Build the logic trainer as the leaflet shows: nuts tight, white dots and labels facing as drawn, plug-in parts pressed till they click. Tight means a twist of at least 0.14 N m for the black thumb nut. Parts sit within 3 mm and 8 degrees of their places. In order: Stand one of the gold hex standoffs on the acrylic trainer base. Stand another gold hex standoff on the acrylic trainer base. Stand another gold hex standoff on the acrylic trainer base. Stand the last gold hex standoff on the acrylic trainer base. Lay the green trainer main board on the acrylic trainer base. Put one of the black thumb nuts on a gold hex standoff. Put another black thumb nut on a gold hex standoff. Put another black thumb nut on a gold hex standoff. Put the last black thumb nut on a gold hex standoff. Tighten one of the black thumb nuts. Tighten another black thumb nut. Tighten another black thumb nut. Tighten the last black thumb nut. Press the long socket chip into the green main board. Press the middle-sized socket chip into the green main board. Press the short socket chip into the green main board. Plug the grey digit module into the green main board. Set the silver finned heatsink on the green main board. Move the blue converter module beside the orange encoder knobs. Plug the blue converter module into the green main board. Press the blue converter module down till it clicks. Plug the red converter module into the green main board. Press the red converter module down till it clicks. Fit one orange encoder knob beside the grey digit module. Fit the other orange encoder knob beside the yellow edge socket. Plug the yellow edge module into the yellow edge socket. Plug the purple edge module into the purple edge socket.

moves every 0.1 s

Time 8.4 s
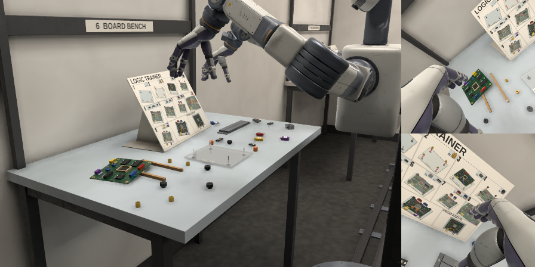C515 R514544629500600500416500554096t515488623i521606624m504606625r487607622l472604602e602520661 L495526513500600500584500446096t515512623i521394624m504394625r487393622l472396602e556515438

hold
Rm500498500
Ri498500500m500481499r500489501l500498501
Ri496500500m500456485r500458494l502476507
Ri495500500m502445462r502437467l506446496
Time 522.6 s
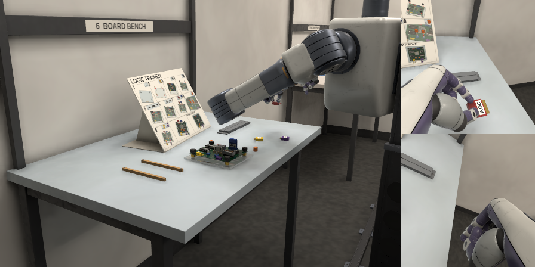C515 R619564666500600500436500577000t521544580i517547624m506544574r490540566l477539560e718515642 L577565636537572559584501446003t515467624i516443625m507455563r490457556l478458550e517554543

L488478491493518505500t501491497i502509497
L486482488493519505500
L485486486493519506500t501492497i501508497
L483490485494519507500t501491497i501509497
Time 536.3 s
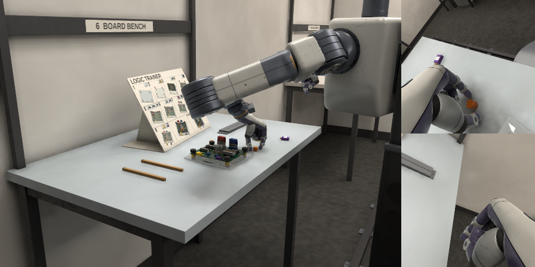C515 R619564666500600500436500577000t521544580i517548625m506544574r490540566l477539560e718515642 L549600577500600499411500454016t515475625i515431626m506456574r490460566l479461560e500539493

hold
Lt500493500i500506500
Lt500493500i500506500
Lt500494500i500506500
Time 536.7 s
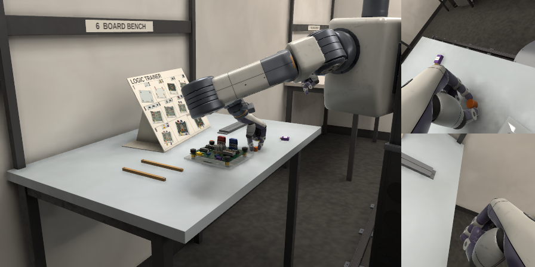C515 R619564665500600500436500577000t521544580i517548625m506544574r490540566l477539560e718515642 L549600577500600499411500454004t515466625i515438626m506457574r490460566l479461560e500539493

Lt500498499
Lt501494498i501506498m500500499
Lt501490496i502510496m500500497r500499498l501499498
Lt501486495i502513495r500500497
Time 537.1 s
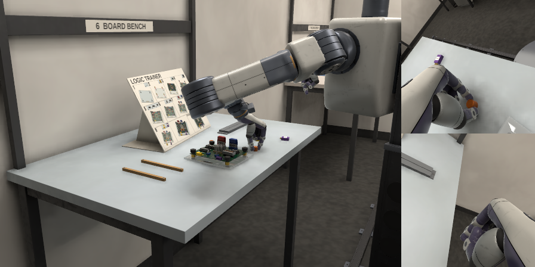C515 R619564665500600500436500577000t521544580i517548625m506544574r490540566l477539560e718515642 L549600577500600499411500454003t515465625i516440626m506456573r490459565l479461559e500539493

Lm500500497l501500497
Lm500500497r500500497l500500497
Lm500500497r500500497
Lm500500497r500500497l500500498
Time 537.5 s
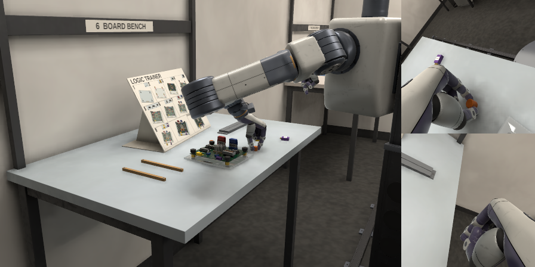C515 R619564665500600500436500577000t521544580i517548625m506544574r490540566l477539560e718515642 L549600577500600499411500454002t515465624i516440626m506456569r490460561l479460555e500539493

Lm500500497r500500497l500499498
hold
L500498500t502488497m500500497r500499497l500499498
L500489500
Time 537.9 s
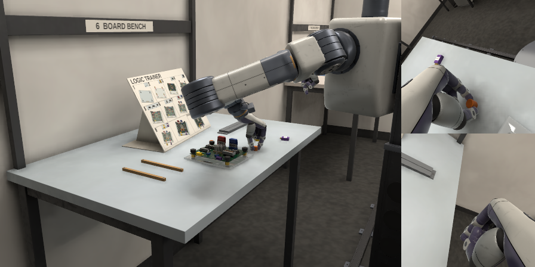C515 R619564665500600500436500577000t521544580i517548625m506544574r490540566l477539560e718515642 L549600577500600499411500454002t515465624i516440626m506456566r490459558l479459553e500539493

L499477499500498500500m500500497l500499498
L495463496500495500500r499499499
L488455491500491500500
L477457482500488500500
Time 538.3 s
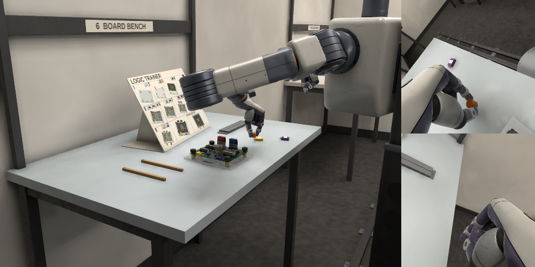C515 R619564666500600500436500577000t521544580i517548625m506544574r490540566l477539560e718515642 L546584575500600500416500446002t515465625i516440626m506456564r490458556l478458551e499533489

L467468473500487500500t501488496m500499499r500498499
L459482467500486500500
L455491465500486500500
L454499464500486500500
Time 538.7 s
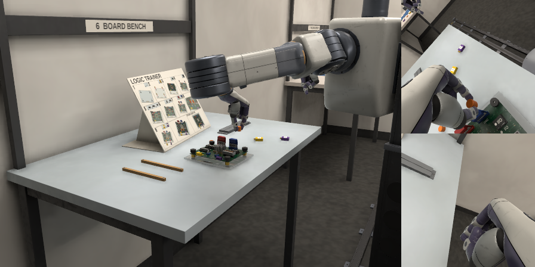C515 R619563665500600500436500577000t521544580i517548625m506544574r490540566l477539560e718515642 L529577561500600500428500431003t515465625i516440626m506455563r490457556l478458551e503522469

L454504465499486500500
L458513468499488500500
L463521472500489500500
L477527482500492500500
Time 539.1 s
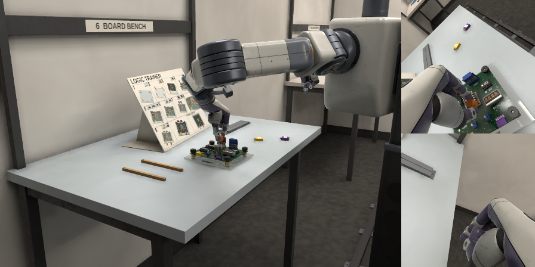C515 R619563665500600500436500577000t521544580i517548625m506544574r490540566l477539560e718515642 L513583549501600500441500420003t515465625i516440626m506455563r490457556l478458551e510514455

L490526492500495500500
L498517498
L500507500
hold
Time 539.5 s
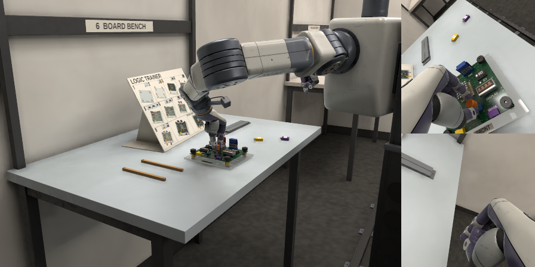C515 R619564666500600500436500577000t521544580i517548625m506544574r490540566l477539560e718515642 L512589548501600500443501418003t515465625i516440626m506455563r490457556l478458551e510514454

hold
hold
L499500500
L499503499499500501500
L499505499
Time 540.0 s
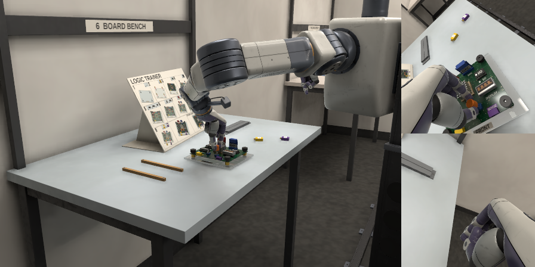C515 R619564666500600500436500577000t521544580i517548625m506544574r490540566l477539560e718515642 L512590547500600499443499418003t515465625i516440626m506455563r490457556l478458551e510514454

L500505500
L500505500
L500505500
L500506499
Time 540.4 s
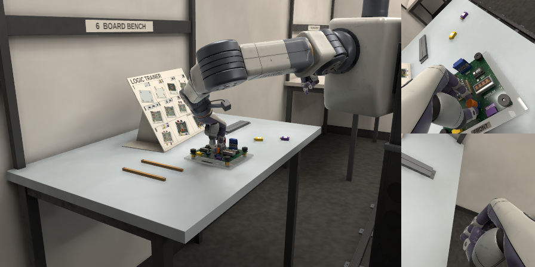C515 R619564665500600500436500577000t521544580i517548625m506544574r490540566l477539560e718515642 L512592548500600499443499418003t515465625i516440626m506455563r490457556l478458551e510515455

L500506499
L500504500
L500502500
hold
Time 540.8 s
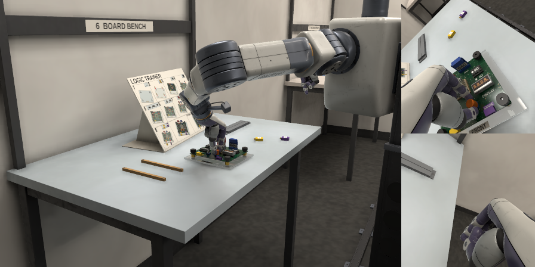C515 R619564666500600500436500577000t521544580i517548625m506544574r490540566l477539560e718515642 L512593547500600499443499418003t515465625i516440626m506455563r490457556l478458551e509516455

hold
hold
Lt501494498i501506498
Lt501500500i500501500
Lt500502500i500498500
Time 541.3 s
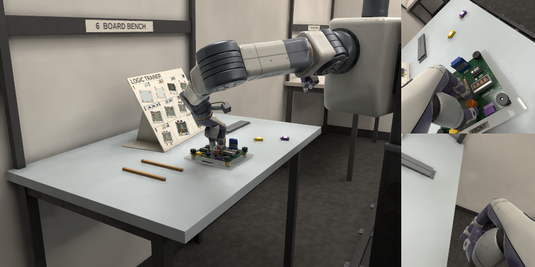C515 R619564666500600500436500577000t521544580i517548625m506544574r490540566l477539560e718515642 L512593547500600499443499418004t515466625i515439626m506455563r490457556l478458551e509516455

Lt500504500i500496500
Lt500509500i500492500m500500502r500501502l500501501
Li499493500m500499504r500504504l500501504
Lt500505500i500497500m500501505r500501505l500501503
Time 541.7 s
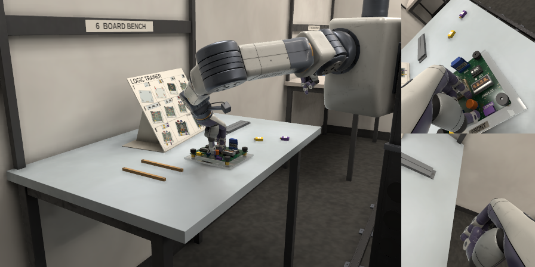C515 R619564665500600500436500577000t521544580i517548625m506544574r490540566l477539560e718515642 L512593547500600499443499418016t515474625i515432626m506455565r490458558l478459553e509516455

Lt500501500m500502507r500501503l501501505
Lm500501506r500499504l501501504
Lm500499504l501501504
L500499500m500500502r500499503l500500502
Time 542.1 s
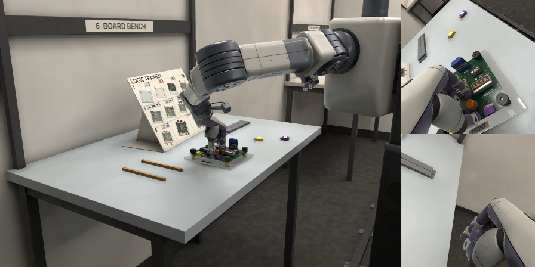C515 R619564665500600500436500577000t521544580i517548625m506544574r490540566l477539560e718515642 L512593547500600499443499418016t515475625i516432626m507456572r490459563l479461558e509516455

L500496500m500500502r500500502
L500494500l500500501
L500494500r500501501
L500494500r500501501
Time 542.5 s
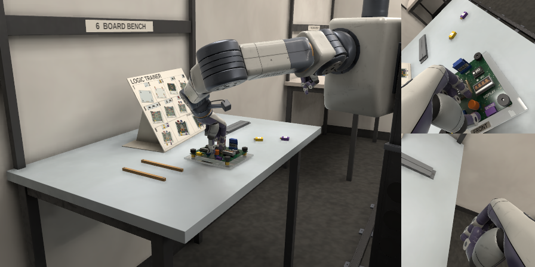C515 R619564665500600500436500577000t521544580i517548625m506544574r490540566l477539560e718515642 L512591547500600499443499418016t515475625i516432626m507456574r490459565l478461559e510515455

L500494500
L500494500
L500494500
L500495501
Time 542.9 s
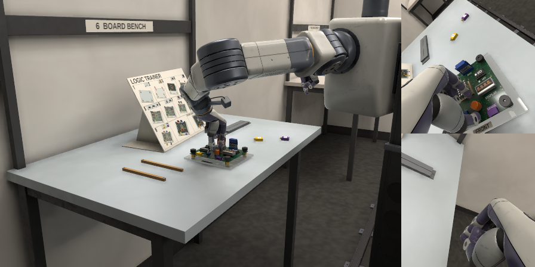C515 R619564665500600500436500577000t521544580i517548625m506544574r490540566l477539560e718515642 L512589547500600499443499418016t515475625i516432626m507456574r490460566l478461560e510514454

hold
L500499501
hold
Lt500494500i500506500
hold
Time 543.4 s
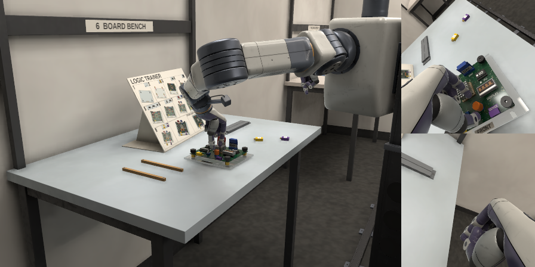C515 R619564665500600500436500577000t521544580i517548625m506544574r490540566l477539560e718515642 L512588548500600499443499418014t515474625i516433626m507456574r490460566l478461560e510514454

Lt500494500i500507500
Lt500494500i500507500
Lt500495500i501507500
Lt500495500i501507500
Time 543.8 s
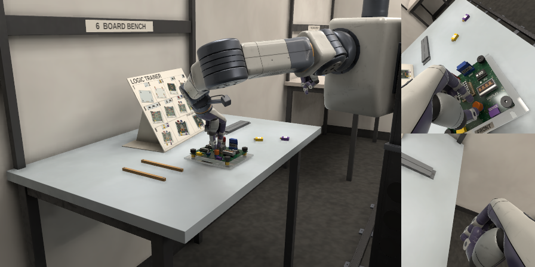C515 R619564665500600500436500577000t521544580i517548625m506544574r490540566l477539560e718515642 L512588548500600499443499418002t515466625i516442626m507456574r490460566l478461560e510514454

Lt500494499i501507499
Lt500494499
L500501500t499495500
L500503500t500496500
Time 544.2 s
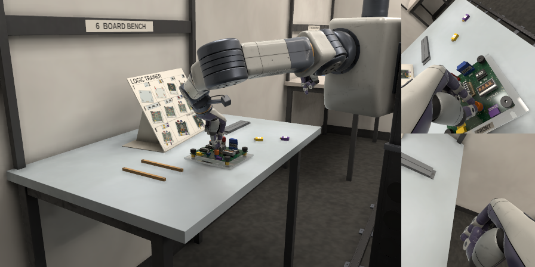C515 R619564665500600500436500577000t521544580i517548625m506544574r490540566l477539560e718515642 L512588548500600499443499418000t515460625i517448626m507456574r490460566l478461560e510514454

L500505500t500497499i500504499
L500506500t501496498i501506498m500500498r500500498l501500498
L500506500m500500497r500500497l501500497
L500506500i501506498m500500497r500500497
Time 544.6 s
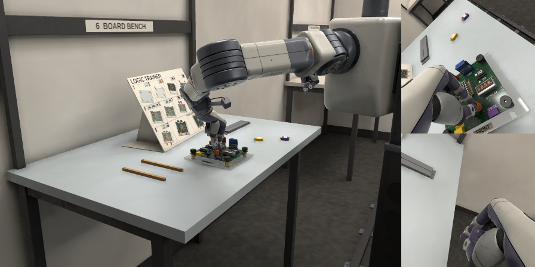C515 R619563666500600500436500577000t521544580i517548625m506544574r490540566l477539560e718515642 L512590548500600500443500418000t515460624i517448625m507456572r490460564l479461558e510515455

L499507499t500492498i501508498
L499509499
L499511498t501491497i502509497m500500499r500499499l500499499
L499512498t501490496i502510496
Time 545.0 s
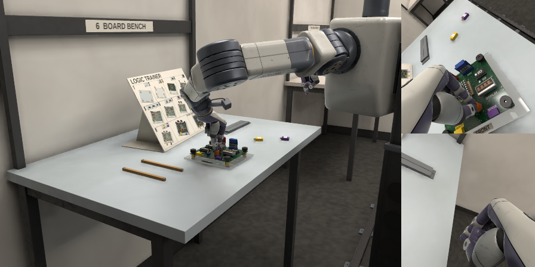C515 R619563665500600500436500577000t521544580i517548625m506544574r490540566l477539560e718515642 L512591548499600500443500418000t515460624i517449625m507456570r490460562l479460557e510515455

L499514498t501489496i502511496m500500499
L498501500500500500500t501488496i502513495m500500499r500500499l500500499
L499501499499500500500t501486495i502513495m500500498
Lt501485495i502515494r500500499l500500499
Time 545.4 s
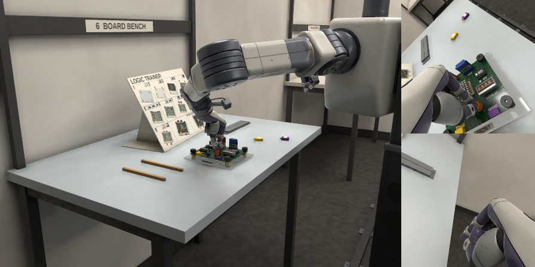C515 R619564665500600500436500577000t521544580i517548625m506544574r490540566l477539560e718515642 L512590548499600500443500418000t515460624i518450625m507456569r490459561l479460555e510515455

Lt501489497i501511496
Lt501493498i501507498
Lm500500501r500500501l500500501
L499501499t501495499i500503499m500500502
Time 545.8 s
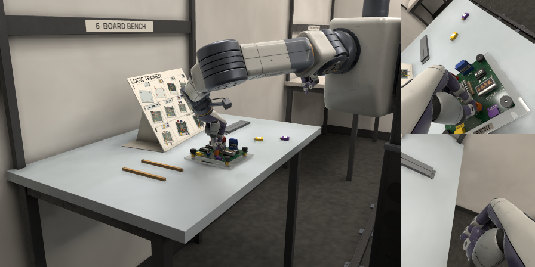C515 R619563666500600500436500577000t521544580i517548625m506544574r490540566l477539560e718515642 L512590548499600500443499418000t515460624i518450625m507456568r490459561l478460555e510515455

L500497498m500501503r500500502l500501502
L500493498t501494499i500504499m500500503r500500502
L500489499t501491497i501507498
L500488500t501489496i501509497
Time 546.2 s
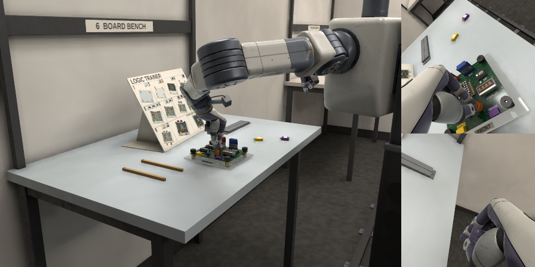C515 R619563665500600500436500577000t521544580i517548625m506544574r490540566l477539560e718515642 L512588548499600499443499418000t514460625i517449625m507456571r490459563l478461557e510514454

L500492500t502487496i502512496m500500499r499500499l501500499
Lt502489497i502509497m500500498l501499499
Lt502488496i502510496m500500498r500500498
Lt502489496i502509497m500500498l500500499
Lt502487495i502512495m500500497r500499498l500500498
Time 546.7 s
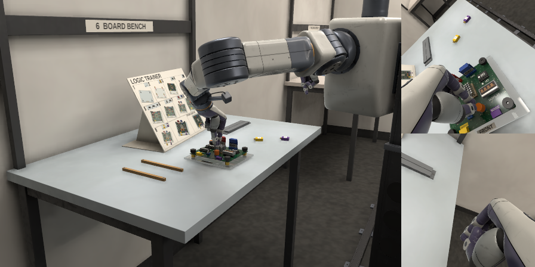C515 R619563665500600500436500577000t521544580i517548625m506544574r490540566l477539560e718515642 L512586548499600499443499418000t515458625i518449626m507456569r490459561l479460556e510513453

Lt501494498i500506498m500500497r500500497
Lt500497499i499504499m500500497r500499497l500499498
Lm500500499r500499499
Lt501496498m500500501r500500501l501500500
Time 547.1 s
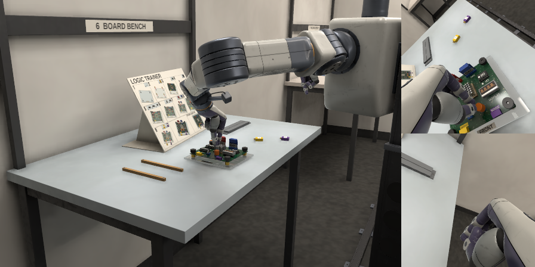C515 R619563665500600500436500577000t521544580i517548625m506544574r490540566l477539560e718515642 L512586548499600499443499418000t514460625i517449625m507456566r490458559l478459553e510513453

L500498501t501496498i501502499m500500502l501500501
L499491506500499500500t501501499i500497501m500500503r500500502l500500502
L499483513500497500500t500510500i498485502m500500505r500500503l500500503
L499483530500492499500t500515500i498481501m500500506r500500504l500500503
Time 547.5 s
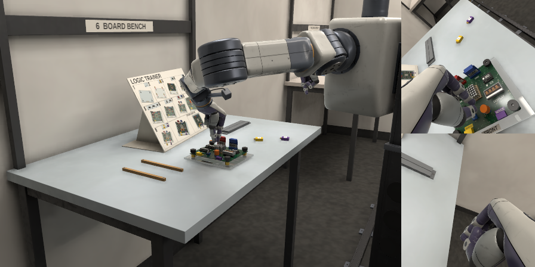C515 R619563665500600500436500577000t521544580i517548625m506544574r490540566l477539560e718515642 L511582550499600499444499417000t514463624i517446626m507456570r490459561l478460555e510514454

L499489545500488499500i498481500
L497494557500483500500l500500502
L497498560500481500500t501502500i500497499r500500502
L498501560500480500500i500501499l500501501
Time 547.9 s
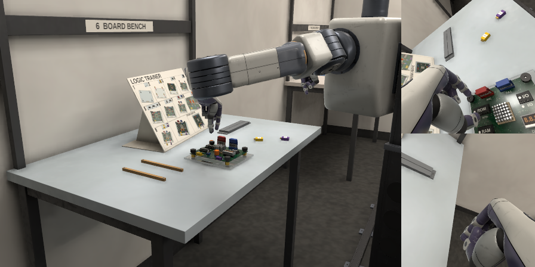C515 R619564666500600500436500577000t521544580i517548625m506544574r490540566l477539560e718515642 L510579571500600499463499407019t514476624i515428626m507456574r490459564l478460558e503524468

L498506558500480501500r500501501e487520548
L498514553500481501500r500501501l500501501
L498522545501484501500
L499528529501488500500
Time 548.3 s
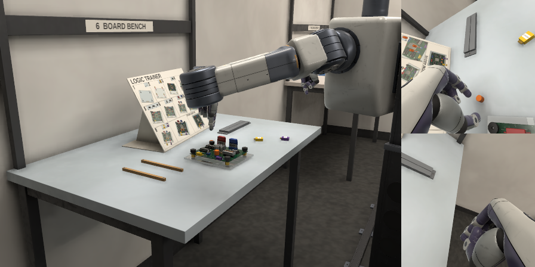C515 R619564666500600500436500577000t521544580i517548625m506544574r490540566l477539560e718515642 L509584592501600499488499401018t515476624i515430626m507456574r490460566l478461559e499532487

L499528512501493501500
L499518501
Lt500499500l501500500
L500501499500500500500
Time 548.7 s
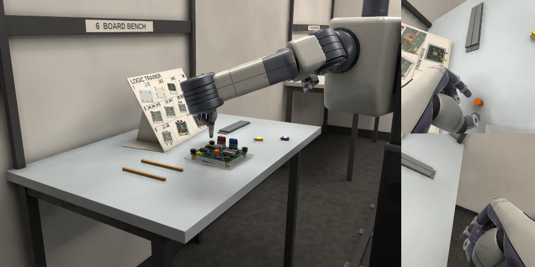C515 R619563665500600500436500577000t521544580i517548625m506544574r490540566l477539560e718515642 L509591596500600500494500400018t515475624i515430626m507456574r490460566l478461559e499536490

hold
hold
L500505504
L500510508500499500500
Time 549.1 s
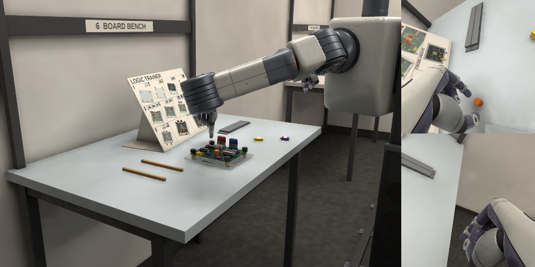C515 R619563665500600500436500577000t521544580i517548625m506544574r490540566l477539560e718515642 L509592596500600500494500400017t515475624i515430626m507456574r490460566l479461559e499536490

L501514509
L501515507
L500516504
L500514501
